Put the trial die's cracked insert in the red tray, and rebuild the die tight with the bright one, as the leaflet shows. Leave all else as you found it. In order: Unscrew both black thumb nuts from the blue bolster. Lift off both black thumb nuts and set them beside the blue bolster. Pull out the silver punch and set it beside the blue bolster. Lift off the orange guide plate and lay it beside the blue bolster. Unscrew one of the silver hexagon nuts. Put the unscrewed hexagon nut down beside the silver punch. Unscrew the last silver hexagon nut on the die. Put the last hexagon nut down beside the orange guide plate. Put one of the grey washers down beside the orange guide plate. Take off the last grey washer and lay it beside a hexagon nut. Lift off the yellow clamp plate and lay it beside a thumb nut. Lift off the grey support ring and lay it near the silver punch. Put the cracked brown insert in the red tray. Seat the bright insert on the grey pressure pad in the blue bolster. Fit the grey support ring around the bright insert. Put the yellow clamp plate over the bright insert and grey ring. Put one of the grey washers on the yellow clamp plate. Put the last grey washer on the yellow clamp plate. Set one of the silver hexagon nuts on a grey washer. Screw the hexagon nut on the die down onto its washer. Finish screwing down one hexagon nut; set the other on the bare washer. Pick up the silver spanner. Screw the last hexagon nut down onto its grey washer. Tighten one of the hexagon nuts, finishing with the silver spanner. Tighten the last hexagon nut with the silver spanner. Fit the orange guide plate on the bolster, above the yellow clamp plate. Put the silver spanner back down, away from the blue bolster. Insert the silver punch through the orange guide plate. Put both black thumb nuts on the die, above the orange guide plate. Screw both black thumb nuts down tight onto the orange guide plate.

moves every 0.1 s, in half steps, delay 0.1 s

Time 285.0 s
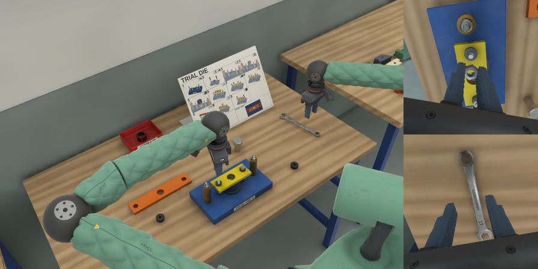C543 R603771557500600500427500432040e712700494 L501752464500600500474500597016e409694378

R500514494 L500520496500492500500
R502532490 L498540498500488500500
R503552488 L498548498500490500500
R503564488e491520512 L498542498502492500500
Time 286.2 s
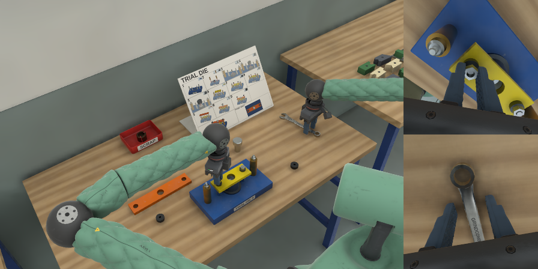C543 R604792555500600500427499432040e712707496 L501765464500600500548500588016e407704381

L500498498500610500500
L500500498500610500500
L500500498500610500500e498524510
L500498498500608500500
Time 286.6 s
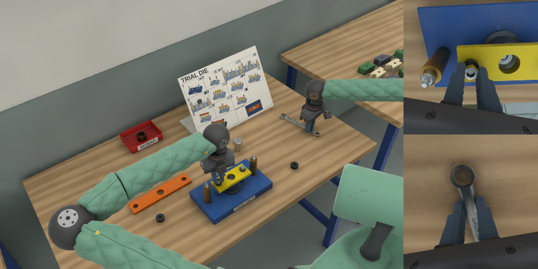C543 R604792555500600499427499432016e712707496 L501765464500600500597500523016e406708381

L500500498500608500500e500520510
L500500498500608500500
L500500498500608500500
L500498498500608500500e500524510
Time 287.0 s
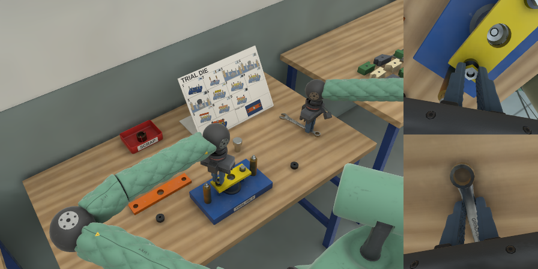C543 R604792555500600499427499432016e712707496 L501765464500600500583500444016e406712382

L500500498500610500500
L500500498500610500500e502518510
L500500498500608500500
L500500498500608500500
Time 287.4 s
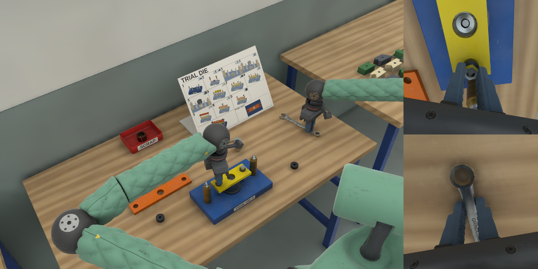C543 R604792555500600499427499432016e712707496 L501765464500600500515500401016e406715383

L500500496500608500500e500522508
L500500496500610500500
L500500496500610500500e502518508
L500500496500608500500
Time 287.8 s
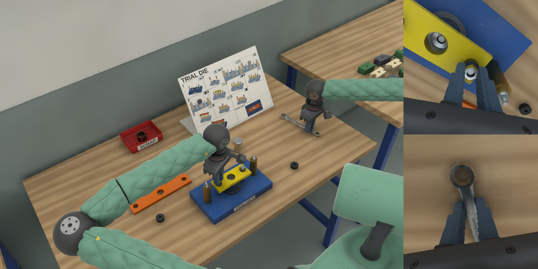C543 R604792555500600500427499432016e712707496 L501765464500600500437500423016e405719383

L500500496500608500500
L500500496500608500500e502518508
L500498496500610500500
L500496496500610500500
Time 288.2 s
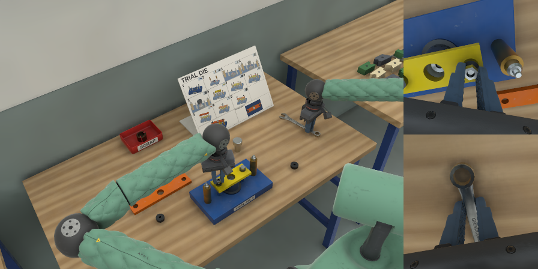C543 R604792555500600499427499432016e712707496 L501765464500600500400500494016e405722384

L500492496500606500500e504516510
L500490496500574500500e504506508
L500490496500530500500e504504508
Le502504506
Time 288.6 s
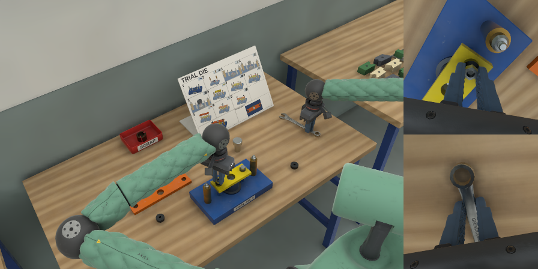C543 R604792555500600500427499432016e712707495 L501765464500600500417500555016e405724384

hold
R500496496 L500498496500500500500
hold
hold
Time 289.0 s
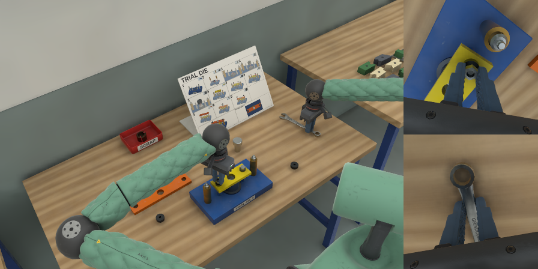C543 R604792555500600499427499432016e712707495 L501765464500600500417500556016e405725384

hold
hold
L498498498500500500500
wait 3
R498482498 L498498498500500500511
R498464498
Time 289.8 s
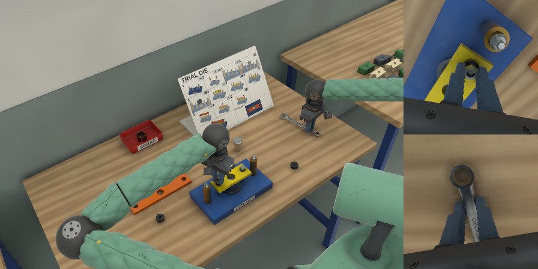C543 R604792555500600499427499432016e712707496 L501765464500600500418500557016e405725384

R500446498
R500434498502500500500e492480500
R500428498e490476500
R500434496e490482502 L500496496500492500500
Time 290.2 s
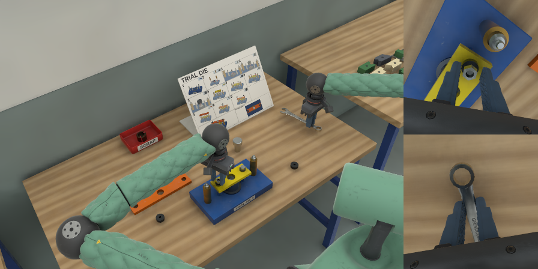C543 R604782555500600500427500432016e713704494 L501765464500600500418500557027e405725384

R500450498e490488504 L500496498500456500500
R498466498 L502496498500420500500
R498480498 L500498498500402500500
L500498498500396500500e502488502
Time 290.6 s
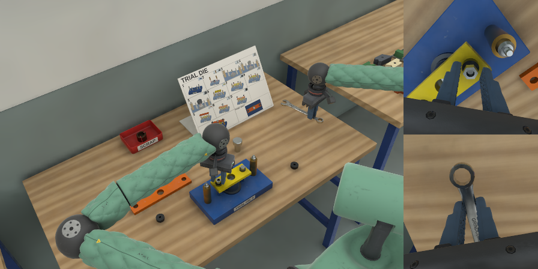C543 R604772555500600500427500432016e713701493 L501765464500600500404500527027e405724384

L500498498500390500500
L500496496502390500500
L498496496502392500500e500492500
L498498496500390500500
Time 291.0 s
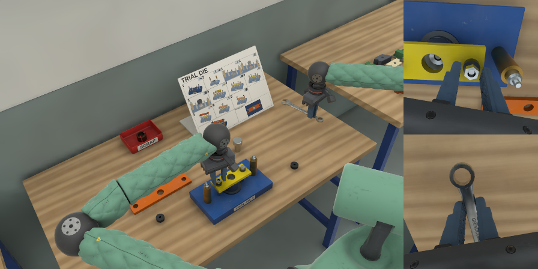C543 R604771555500600500427500432016e713701493 L502765464500600500414500449027e405721384

L500498498500392498500e502490502
L500498498500390498500
L498496498500392500500
L498498498500392500500e504488504
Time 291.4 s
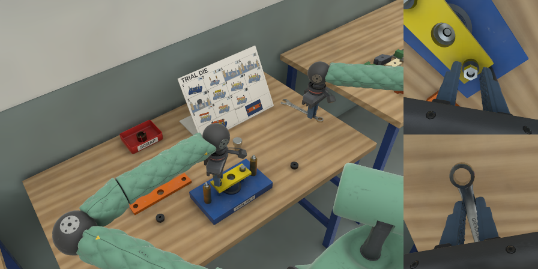C543 R604771555500600500427500432016e713701493 L501765464500600500480500402027e405718383

L500498498502392500500
L500496496502392500500
L498498496500394500500e506486504
L498498498500392500500
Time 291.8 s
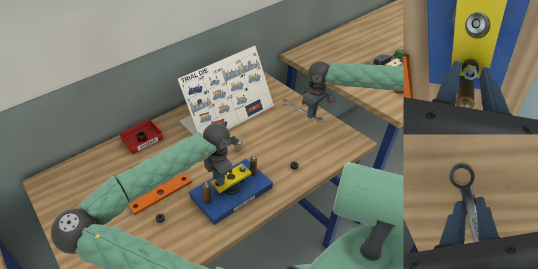C543 R604771555500600500427500432016e713700493 L501765464500600500559500419027e405715382

L500496498500390500500
L500496496500394500500e502492504
L500496498502392500500
L498498498502392500500e504484502
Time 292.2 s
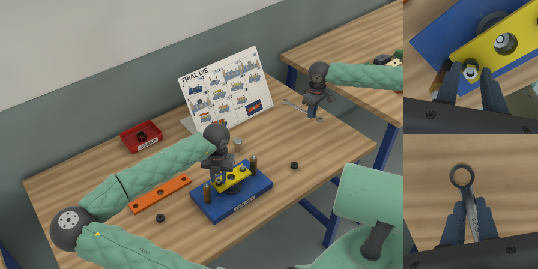C543 R604771555500600500427500432016e713701493 L501765464500600500599500489027e406711382

L498498496500390500500
L500496498500392500500
L500498498500392500500e506488506
L498498498500390500500
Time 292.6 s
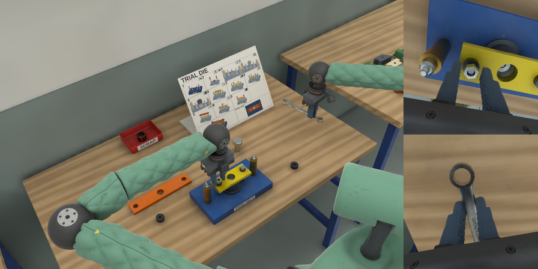C543 R604771555500600500427500432016e713700493 L501765464500600500575500566027e406707381

L498496498500392500473e504484502
L500496496502422500500
R500494496 L500498496502464500500
hold
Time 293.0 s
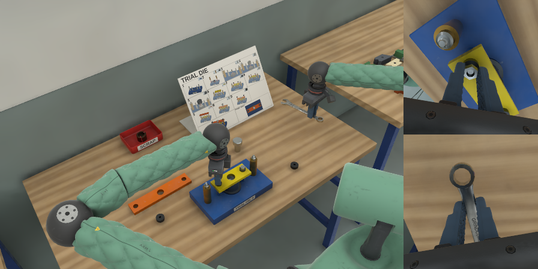C543 R604771555500600500427500432016e713700493 L501765464500600500511500599017e407703381

hold
L500498498500530500500
L500498498500574500500
L500498498500600500500e500520510
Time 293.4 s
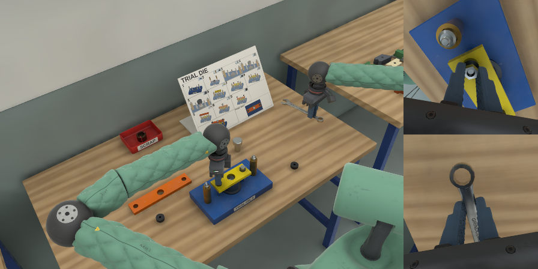C543 R604771555500600500427500432016e714701493 L501765464499600500516500599016e407704381

L500498498498608500500
L500498496498610500500
L500498498500608500500e498520508
L500498496500608500500
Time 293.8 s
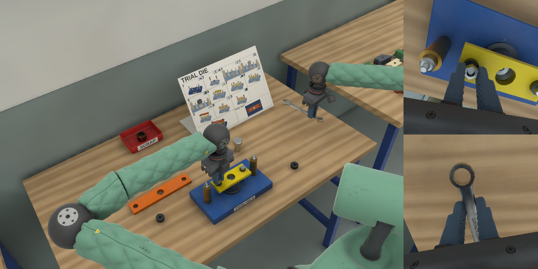C543 R604771555500600500427500432016e714701493 L501765464499600500582500557016e406708381

L500498496500608500500
L500498498500606500500e498522508
L500498498500608500500
L500498498500608500500
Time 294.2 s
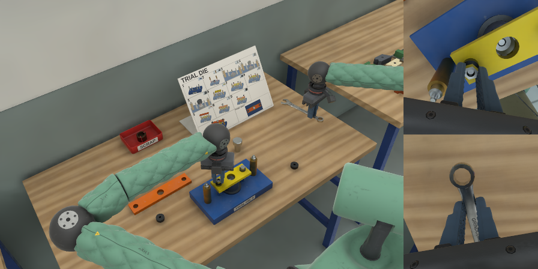C543 R604771555500600500427500432016e714701493 L501765464500600500598501478016e406711382

L500498498500608500500e500520508
L500498496500606500500
L500498496498610500500
L500498496498608500500e502516510
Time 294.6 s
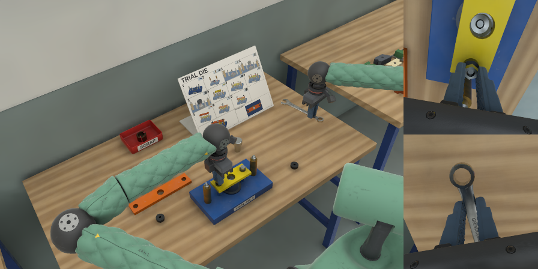C543 R604771555500600500427500432016e714701493 L501765464500600501550501413016e405715382

L500498498500608500500
L500498498500606500500
L500498498500610500500e500520508
L500498498500608500500
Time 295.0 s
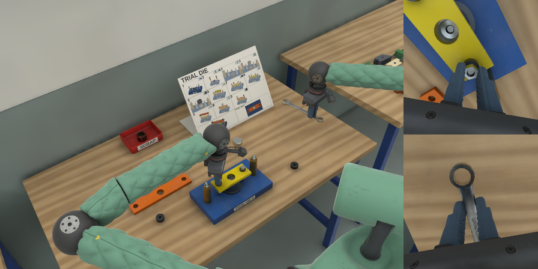C543 R604771555500600500427500432016e714701493 L501765464500600500470500405016e405718383

L500498498500610500500
L500498498500608500500e502518508
L500498498500608500500
L500498498500610500500
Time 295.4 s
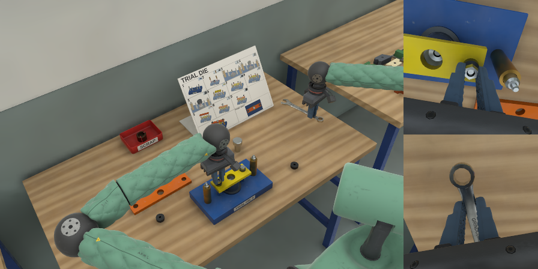C543 R604771555500600500427500432016e714701493 L501765464500600500409500458016e405721384

L500498498500608500500e502518508
L500498498500608500500
L500498498500588500500
L500498498500544500500
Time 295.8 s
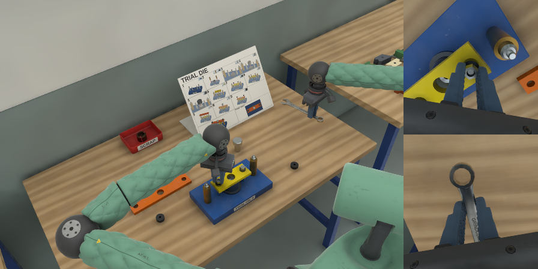C543 R604771555500600500427500432016e714701493 L501765464500600500408500539016e405725384

hold
hold
L500498498500500500511
hold
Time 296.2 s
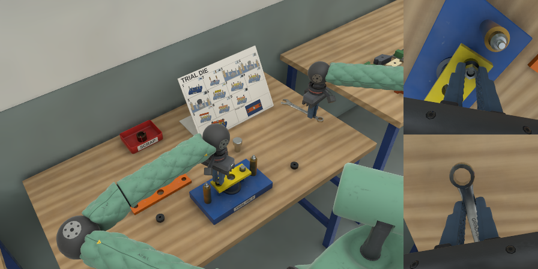C543 R604771555500600500427500432016e714701493 L501765464500600500417500556016e405726385

L500498498500498500500
hold
L498498496500494500500e502496502
L498498496500458500500e502490502
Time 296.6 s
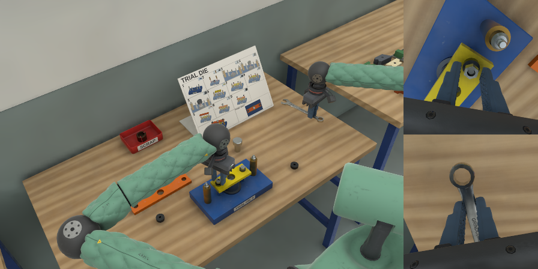C543 R604771555500600500427500432016e714701493 L502765465500600500417500556027e405726385

L498496496500416500500
L500496498500396498500
L500498498500392498500e502492502
L500498498500392500500
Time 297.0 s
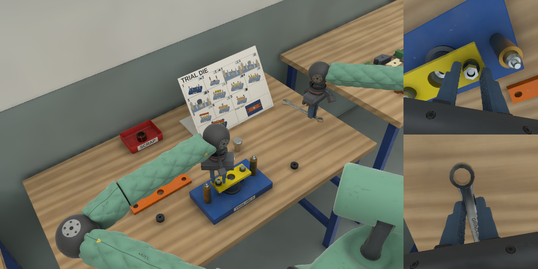C543 R604771555500600500427500432016e714700493 L501765464500600500400500496027e405723384

L498498496500390500500
L498498496502392500500e504490502
L498496498502392500500
L500496498500392500500
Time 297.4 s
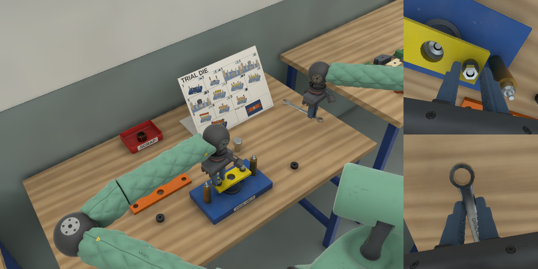C543 R604771555500600500427500432016e714701493 L501765464500600500436500423027e405720383

L500498498500394500500e504490506
L500498498500392500500
L500496496500392500500
L498498496502390500500e502488500
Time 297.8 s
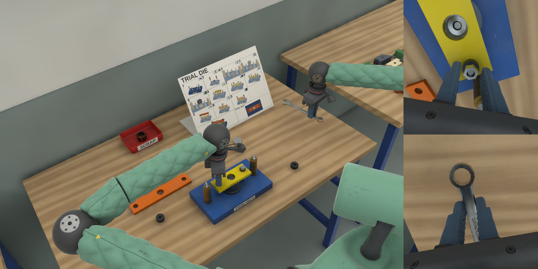C543 R604771555500600500427500432016e714701493 L501765464500600500513500401027e405717383

L498498498502392500500
L500496498500394498500
L500498498500390498500e504490504
L498498498500390500500
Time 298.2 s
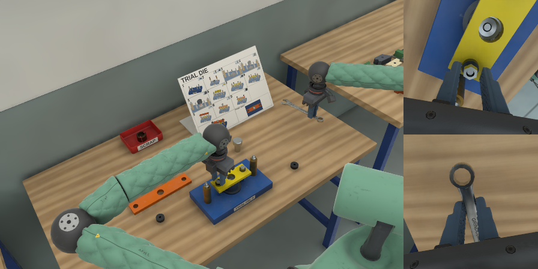C543 R604771555500600500427500432016e714701493 L501765464500600500582500443027e406714382

L500496496500392500500e506482504
L500498496500392500500
L498496498502394502500
L498498498500392500500
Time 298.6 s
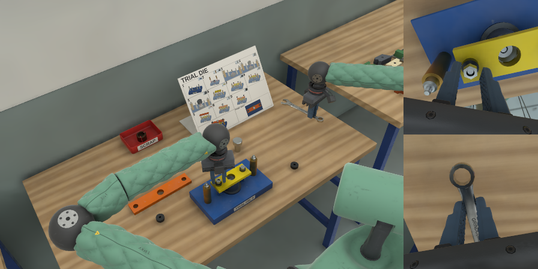C543 R604771555500600500427500432016e714701493 L501765464500600500597500522027e406710382

L500498498500392500500e504486504
L500496498500392500500
L500496498500390500500e506482504
L498498496500392500473
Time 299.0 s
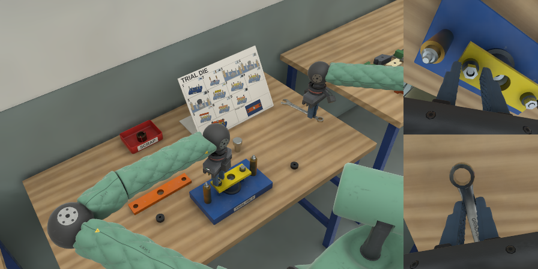C543 R604771555500600500427500432016e714701493 L501765464500600500549500587027e407706381

L498498496502424500500
L500498498500470500500
R498496498 L500496498500494500500
hold
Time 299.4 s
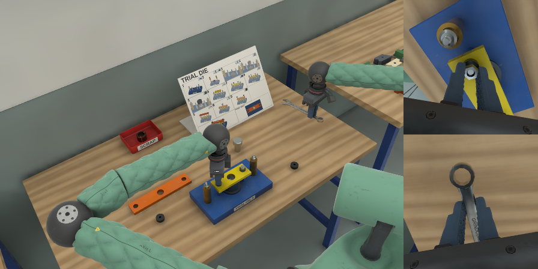C543 R604771555500600500427500432016e714701493 L501765464500600500506500600016e407704381

hold
L500496498500502500500
L500496498500534500500
L500496498500578500500e498516508
L500496498500604500500
